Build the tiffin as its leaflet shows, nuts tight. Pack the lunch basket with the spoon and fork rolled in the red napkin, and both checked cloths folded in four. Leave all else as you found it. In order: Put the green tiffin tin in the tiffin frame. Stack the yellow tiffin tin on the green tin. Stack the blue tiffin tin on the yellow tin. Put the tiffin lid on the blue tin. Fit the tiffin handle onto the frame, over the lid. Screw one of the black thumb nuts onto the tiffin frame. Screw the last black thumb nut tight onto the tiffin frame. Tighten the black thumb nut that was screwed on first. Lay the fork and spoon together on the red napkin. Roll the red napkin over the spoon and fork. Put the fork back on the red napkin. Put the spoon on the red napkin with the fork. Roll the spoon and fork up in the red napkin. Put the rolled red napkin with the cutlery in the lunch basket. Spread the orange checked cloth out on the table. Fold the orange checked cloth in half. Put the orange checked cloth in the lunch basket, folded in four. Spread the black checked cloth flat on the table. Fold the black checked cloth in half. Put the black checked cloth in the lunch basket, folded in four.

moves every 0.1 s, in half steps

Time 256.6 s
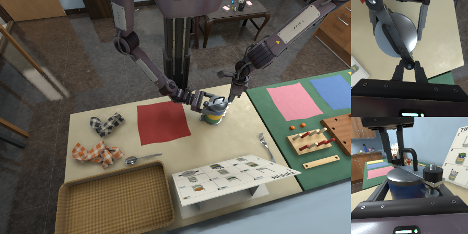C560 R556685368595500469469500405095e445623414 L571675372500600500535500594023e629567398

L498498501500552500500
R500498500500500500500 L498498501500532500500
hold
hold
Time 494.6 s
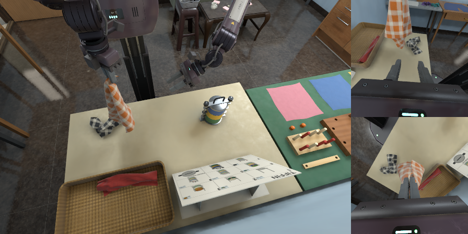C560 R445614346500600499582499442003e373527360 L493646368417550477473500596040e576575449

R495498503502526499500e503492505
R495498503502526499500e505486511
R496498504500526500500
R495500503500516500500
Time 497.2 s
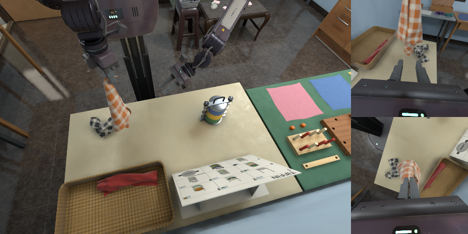C560 R445614346500600500569500428003e373525362 L483649364420542458454501589030e576577446

L455512486495474512500e499528471
L457512485495474509500e498530465
L457512485494472510500e494538456
L457514485492472511500
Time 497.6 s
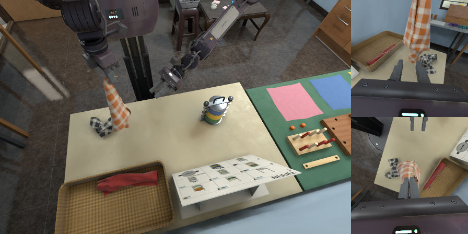C560 R445614346500600500569500428003e373525362 L474653360427533441437500578030e575584439

L459514485489470510500
L461514484488470508500
L462514485488470508500
L462514485487468511500
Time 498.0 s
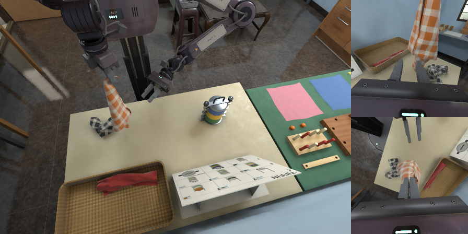C560 R445614346500600500569500428003e373525362 L466656356440523423421501561030e570598427

L464512486489470510500
L479506493494482505500
L491500500496494502500
hold
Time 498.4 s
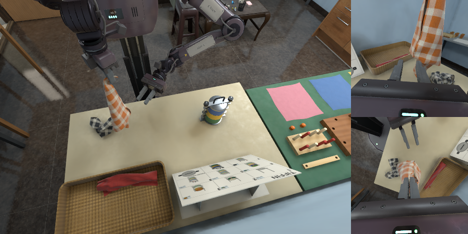C560 R444614346500600500569500428003e373525362 L462657355449517416415500552030e563611423

hold
hold
hold
L487504487496494502494
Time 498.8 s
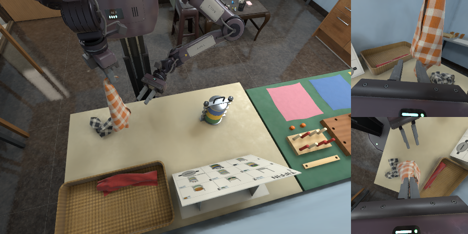C560 R445614346500600500569500428003e373525362 L462657354449517416414500552030e563611423

L475508472495488503500e464538469
L470508466495486503500
L470508466493486504500
L471510468493488504500
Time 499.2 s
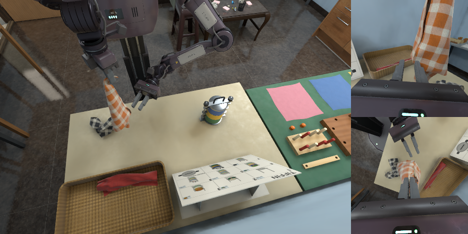C560 R444614346500600500569500428003e373525362 L456660346458511410410500543024e553621417

L474508470495488503500
L485502483496492502500
hold
hold
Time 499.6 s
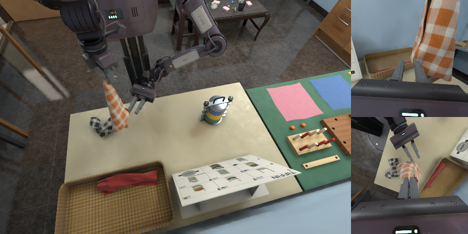C560 R444614346500600500569500428003e373525362 L453660343462509408408500538024e547626415

hold
hold
L499500503
L501500502
